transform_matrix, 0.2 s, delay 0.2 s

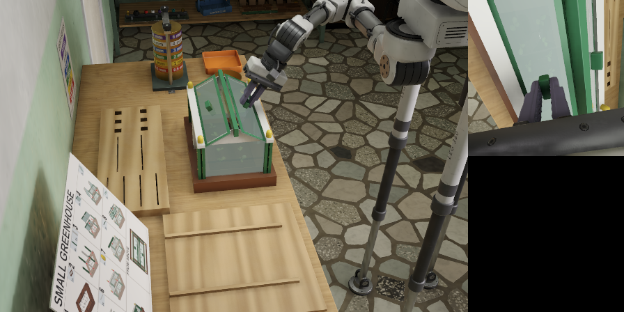R 636 -102 181, 50 -1 -86, 86 -1 50, 13. Base. Camera 906 1211 1013, -14 -78 -61, -99 17 1
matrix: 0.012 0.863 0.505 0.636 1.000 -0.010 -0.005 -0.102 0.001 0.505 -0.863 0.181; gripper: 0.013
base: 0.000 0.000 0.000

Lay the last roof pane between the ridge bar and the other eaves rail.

matrix: 0.011 0.863 0.504 0.635 1.000 -0.011 -0.004 -0.102 0.002 0.504 -0.863 0.184; gripper: 0.026
